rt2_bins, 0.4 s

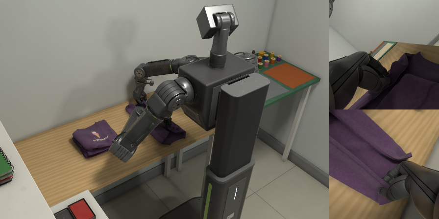R 579 -9 30, -4 -54 -84, 6 84 -54, 0, tips 13 37 103, 17 47 105, 4 46 104, -10 42 102, -23 44 92. L 326 16 33, -6 -44 -90, 11 89 -44, 0, tips 13 -38 102, 17 -49 106, 4 -45 104, -11 -42 102, -23 -44 92. Base. Camera -788 903 1181, 64 -49 -59, -59 -81 3

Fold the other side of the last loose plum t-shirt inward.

0 128 125 128 128 128 128 255 128 128 128 128 128 128 128 128 128 128 128 128 128 128 128 128 126 128 128 128 128 255 128 128 128 128 128 128 128 128 128 128 128 128 128 128 128 128 128 128
